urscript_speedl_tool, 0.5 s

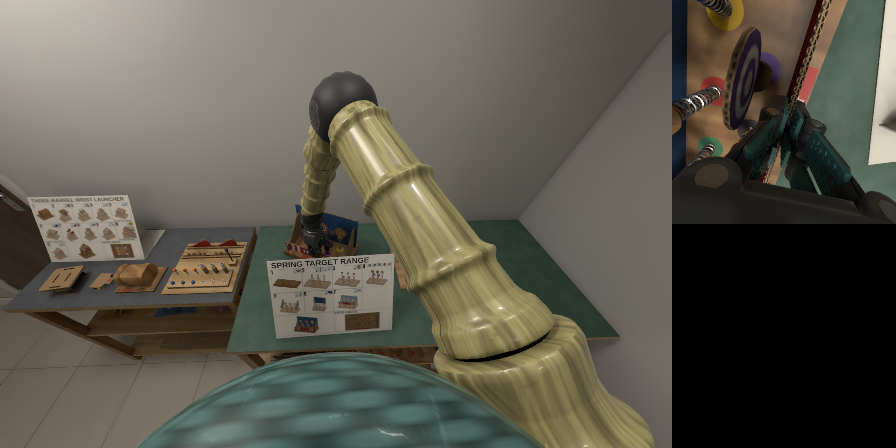R -91 792 609, 0 100 -1, -38 -1 -93, 5. Base. Camera 1665, 0 71 70, 100 0 0

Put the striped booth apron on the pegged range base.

speedl(in_tool([0.000, 0.001, -0.009, 0.00, 0.00, 0.00]), a=5)
rq_move(221)
set_base([0.000, 0.000, 0.000])
